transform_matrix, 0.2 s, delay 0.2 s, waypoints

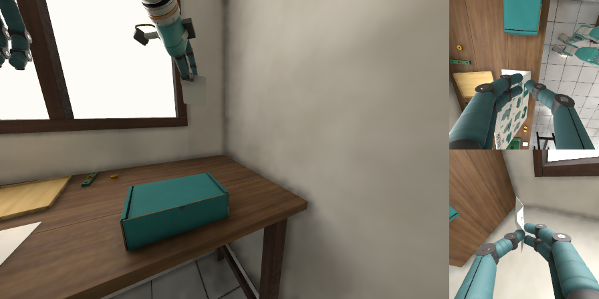R 673 58 384, 84 -16 -52, 53 6 85, 0, tips 0 -7 145, 12 8 147, -12 6 146. L 463 298 361, 3 1 -100, -92 -39 -3, 4, tips 0 11 146, 12 -10 147, -12 -10 146. Base. Head -4 14. Camera 202 -7 281, 97 -7 -24, -7 -100 0
right matrix: 0.110 0.531 0.841 0.673 0.985 0.057 -0.165 0.058 -0.135 0.846 -0.516 0.384; gripper: 0.000; thumb: 0.000 -0.007 0.145; index: 0.012 0.008 0.147; middle: -0.012 0.006 0.146
left matrix: 0.392 -0.919 0.031 0.463 -0.920 -0.392 0.014 0.298 -0.001 -0.034 -0.999 0.361; gripper: 0.004; thumb: 0.000 0.011 0.146; index: 0.012 -0.010 0.147; middle: -0.012 -0.010 0.146
base: 0.000 0.000 0.000
head: -0.069 0.245

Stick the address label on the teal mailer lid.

right matrix: 0.110 0.537 0.836 0.672 0.986 0.050 -0.162 0.059 -0.129 0.842 -0.524 0.386; thumb: 0.000 -0.005 0.144; index: 0.012 0.006 0.146; middle: -0.012 0.003 0.145
left matrix: 0.392 -0.919 0.032 0.462 -0.920 -0.392 0.013 0.300 0.000 -0.035 -0.999 0.361; thumb: 0.000 0.012 0.146; index: 0.012 -0.011 0.147; middle: -0.012 -0.010 0.147
base: 0.002 -0.015 -0.009
